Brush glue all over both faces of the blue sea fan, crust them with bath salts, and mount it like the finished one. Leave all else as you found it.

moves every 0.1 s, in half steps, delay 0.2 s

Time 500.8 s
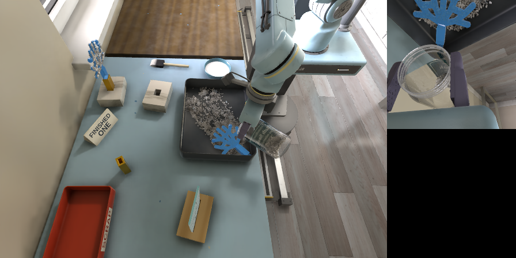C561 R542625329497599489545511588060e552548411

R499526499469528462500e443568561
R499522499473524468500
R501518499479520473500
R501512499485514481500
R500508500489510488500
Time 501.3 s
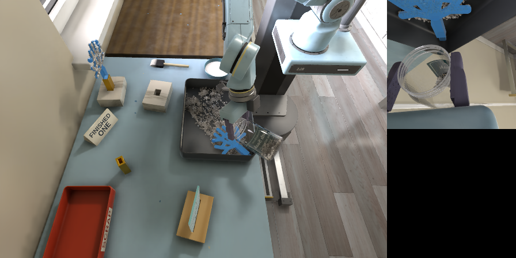C561 R541632329526589462570510570060e536567427

R500504500494506495500
hold
hold
hold
hold
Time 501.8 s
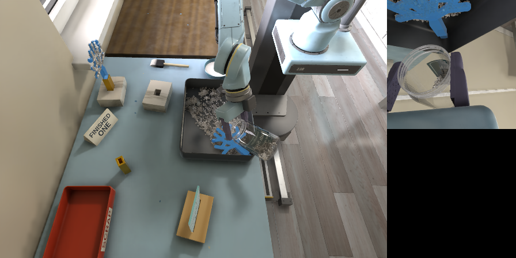C561 R541634329529585456574509566060e534570430

hold
hold
hold
hold
hold
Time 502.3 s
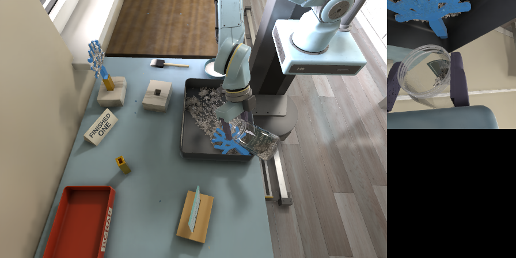C561 R541634329529585456574509566060e534570430

R499500501496500496500
R499500501491500492500
R499500501487500488500
R499500501485500487500
R497500503484500485500
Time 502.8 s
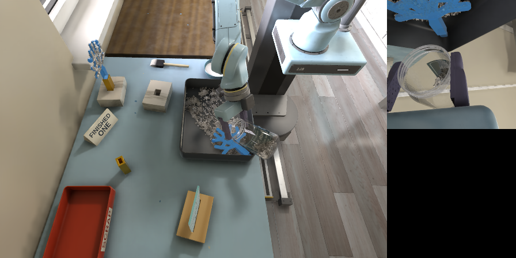C561 R541634329533581451575509566060e532574433

R499498501482500484500
R497500503482500484500
R497500503483500483500
R496500502486500485500
R495500503488500489500
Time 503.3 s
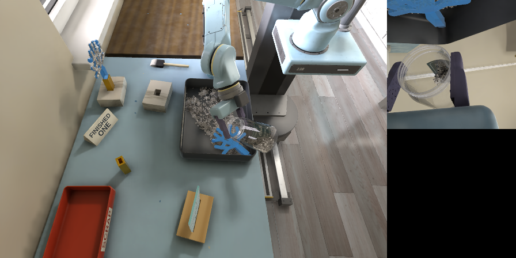C561 R540634330543568441576509565060e528584440

R491500510493500493500
R484500515
R477500514499500499500
R471500512
R469500507
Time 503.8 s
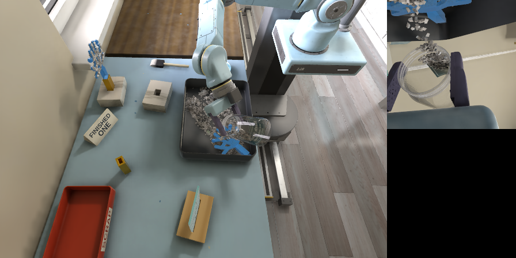C561 R537634332548560436576508564060e527593445

R476500506
R492500509
R508500518499500499500
R518498522e500504530
R523498523e500504530
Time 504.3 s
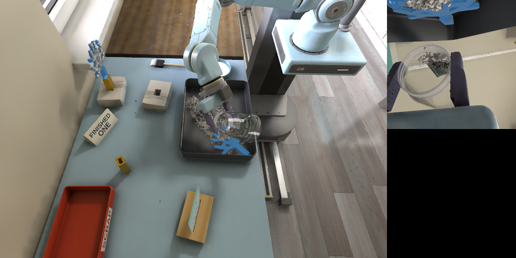C561 R533634335548560436576508564060e526594448

R526500515
R529500504
R528500490499500499500
R526500480
R524500476
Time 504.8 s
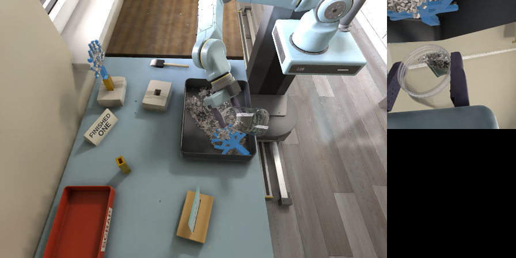C561 R540633338548559435576508564060e526594451

R520500478
R518500492499500499500
R517500507
R517498520499500499500
R517500520
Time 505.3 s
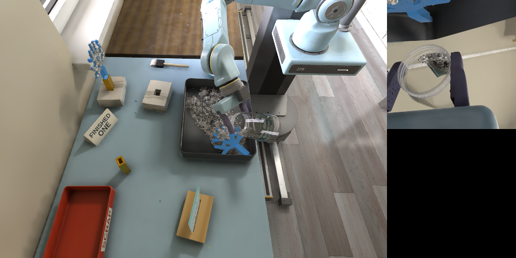C561 R545634335549558435576507564060e526593449

R519500506499500499500
R519500490
R516500479499500499500
R508500475
R494500473499500499500
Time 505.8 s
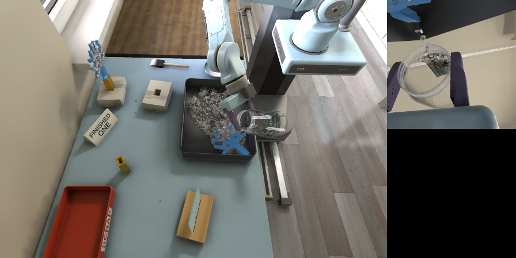C561 R550634335549557434577507564060e527593451

R483500474
R477500474499500499500
R476500476
R473500476499500499500
R474500475
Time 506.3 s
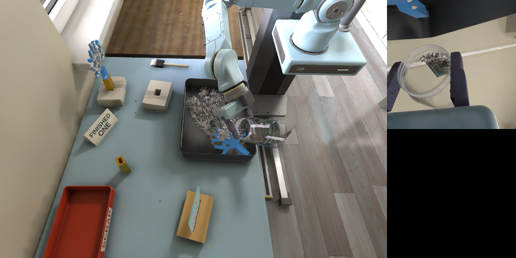C561 R547634328550556434577507564060e526595444

R475500477499500499500
R475500477
R473500476497500500500
R473500479
R475500492497502497500
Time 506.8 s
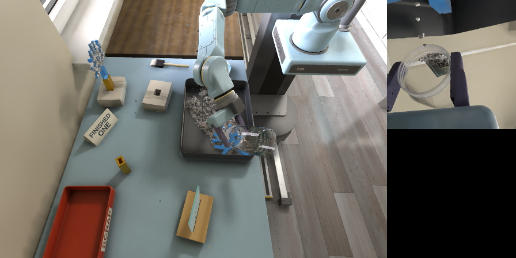C561 R540634322551555433576507564060e527598437

R475500504
R477500514499500499500
R483500519499500499500
R498500520497500497500
R515500519e497510524
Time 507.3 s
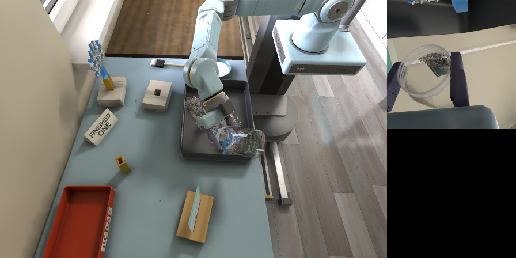C561 R533634322551552432577507563060e527601436

R522500517499498499500e499510526
R517500517497500497500
R501498517
R487498518500500500500
R487500512506500505500
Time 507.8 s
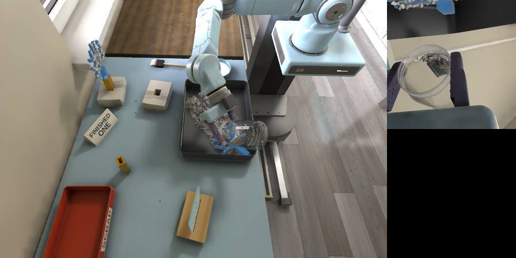C561 R536634327552550431577507563060e526603442

R493498505513500512500
R499496499518500516500
R501496499519500517500
R501498499515500516500
R501496499511498512500
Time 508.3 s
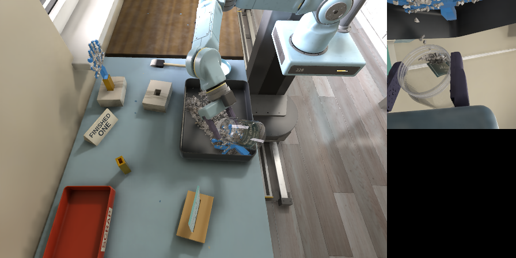C561 R534633329546563438576508564060e527592440

R500498500506500505500
hold
hold
hold
hold
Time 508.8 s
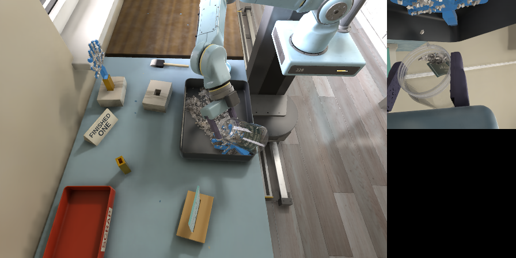C561 R534633328542569441576509565060e528587438

hold
hold
hold
hold
hold
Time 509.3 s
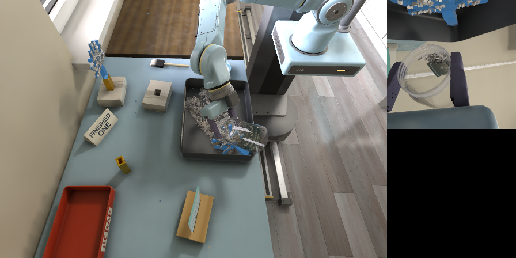C561 R534633328542569441576509565060e528587438

R502500507
R505500515
R507498528
R509496538
R511494548
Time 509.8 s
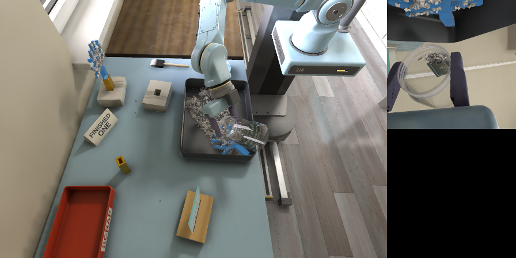C561 R535633332542569441576509565060e528586442

R514492553
R513494552
R511496545
R507496531
R505498518
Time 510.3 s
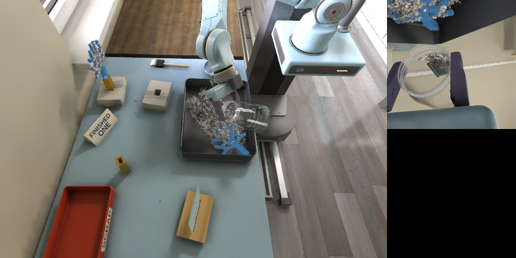C561 R538631345542569441576509565060e529582455

R503500508
hold
hold
hold
hold
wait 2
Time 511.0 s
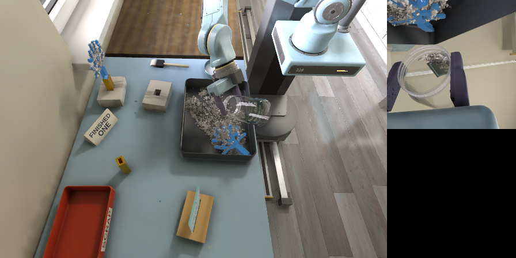C561 R539631348542569441576508565060e529582457

hold
hold
hold
R501500496
R504502490
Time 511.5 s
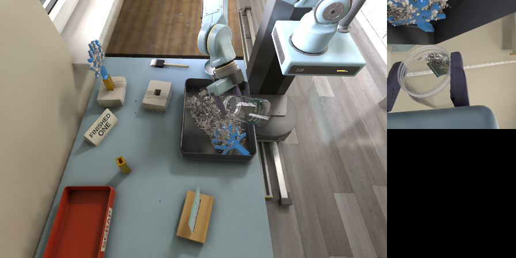C561 R539631347542569441576508565060e529582457

R507504480
R510506474
R511506470e496512472
R510506471e497508473
R508504475e499502475
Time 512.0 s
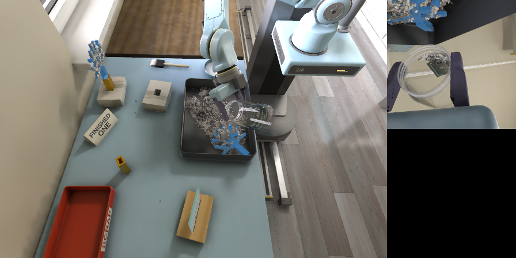C561 R541632343543569441576508565060e529582454

R506502484e499502483
hold
hold
R500500500
hold
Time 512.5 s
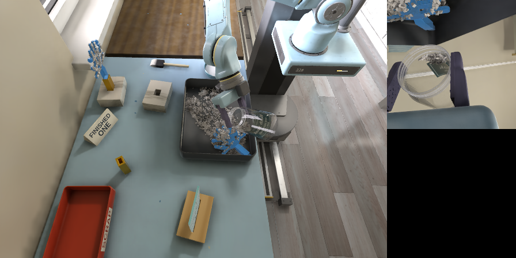C561 R542633338543569441576508565060e528583449

hold
hold
hold
hold
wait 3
R499500501497500497500
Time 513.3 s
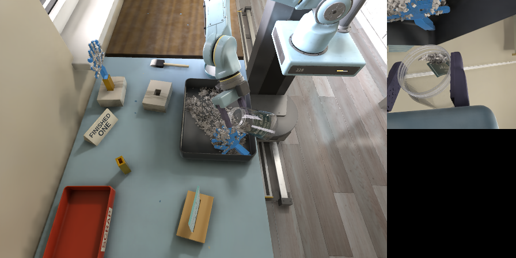C561 R542633338542569441576508565060e528584449

R499500501493500493500
R499500501487500488500
R499500501484500485500
R497500503485500484500
R497500503486500485500
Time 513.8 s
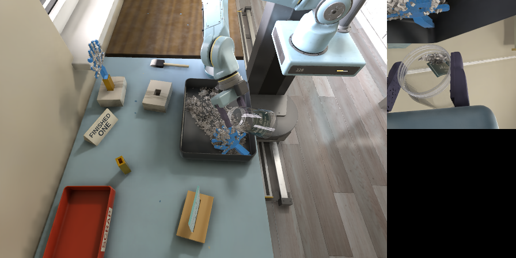C561 R542633339547562437576508564060e527592452

R498502496488500489500
R498500490493500493500
R501500484
R503500484499500499500
R509500490
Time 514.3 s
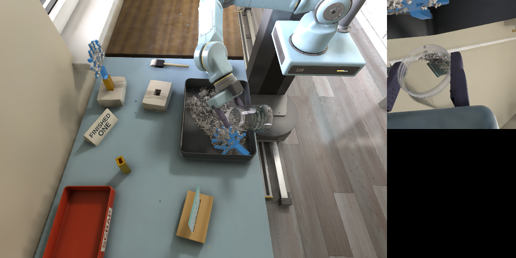C561 R542633338552551431577507564060e526600454

R517500496499500499500
R520500499
R514500499
R502500494499500499500
R491500486
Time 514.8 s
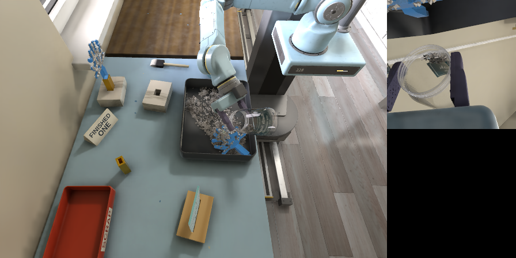C561 R545633336553549431577507564060e526601452

R485500481499500499500
R486500482
R494500486499500499500
R501500487497500497500
R499500486
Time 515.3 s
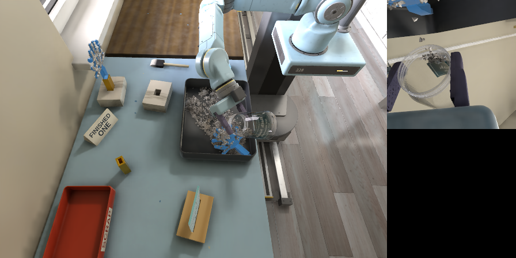C561 R543633332553548430577506564060e526603448

R492500485
R488500484499500499500
R483500483
R481500483497500497500
R481500483
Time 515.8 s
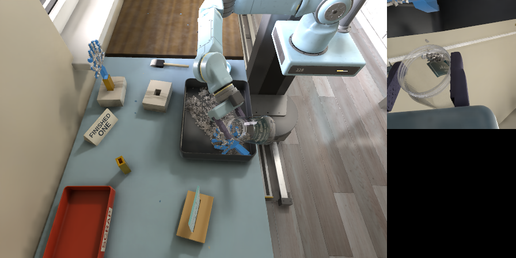C561 R542633328554546430577506564060e526604445

R483502483
R488500484499500499500
R498500487
R512500492
R521498497
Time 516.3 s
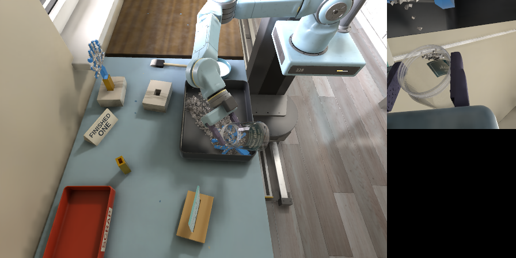C561 R537633323555544429577506563060e526607439

R523498504497500500500
R522500511
R521500516499500499500
R519500517500500497500
R518500519497500497500
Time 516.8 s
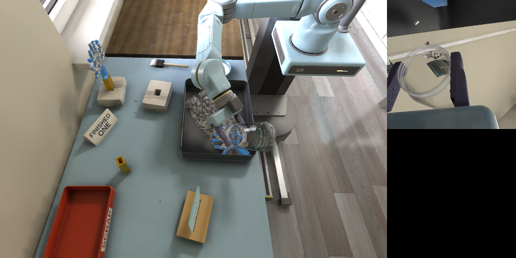C561 R542633324555543428577507563060e526607441

R519500517e500514524
R519500517499500499500
R512500519
R508500521499500499500
R503500524
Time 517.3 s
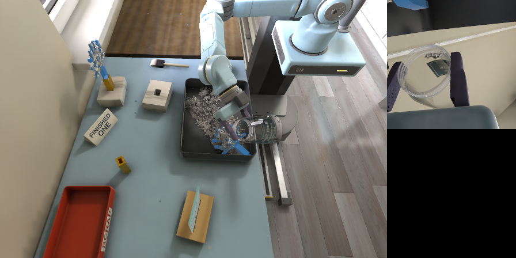C561 R547633328556541428577506563060e526608447

R499500526
R496500526
R497498527
R499498526
R497500524
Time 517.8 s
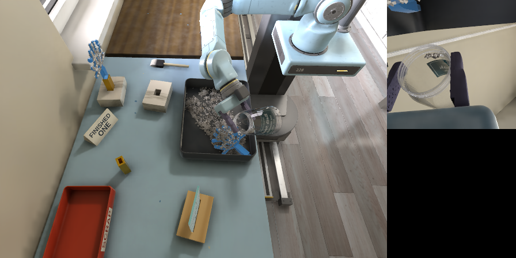C561 R547633335556540427577506563060e526609454

R499500516506500505500
R500498508513500512500
R501496501519500517500
R501496499521500519500
R503496497516500515500
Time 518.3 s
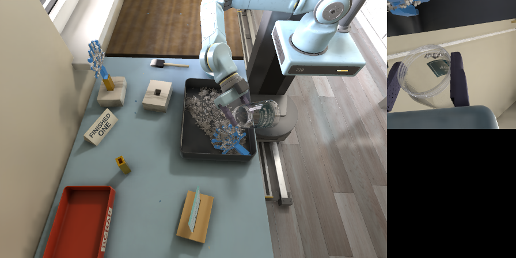C561 R547633340554546429577507563060e526603458

R503496497511500512500
hold
hold
hold
hold
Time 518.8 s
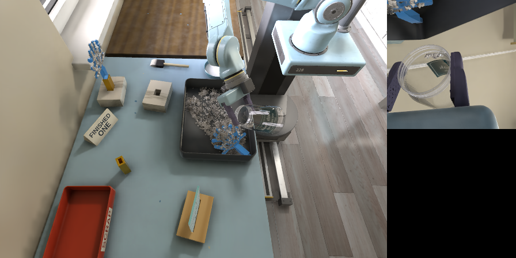C561 R548632340547561436576508564060e527588453

hold
hold
hold
hold
hold
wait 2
